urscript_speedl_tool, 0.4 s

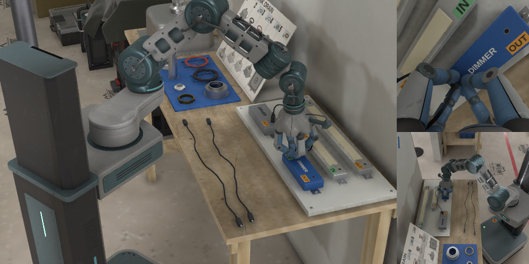R 257 1031 1516, 9 99 11, -97 11 -22, 11, tips 0 -20 154, 9 0 153, 0 9 153, -15 0 154. Base. Camera 1092, -1 53 85, 100 2 0

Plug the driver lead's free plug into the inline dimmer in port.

speedl(in_tool([0.000, 0.004, -0.022, 0.00, 0.00, 0.00]), a=5)
rq_move(227)
set_thumb([0.000, -0.016, 0.000])
set_index([0.016, 0.000, 0.001])
set_middle([0.000, 0.016, 0.001])
set_ring([-0.014, 0.000, 0.002])
set_base([0.000, 0.000, 0.000])
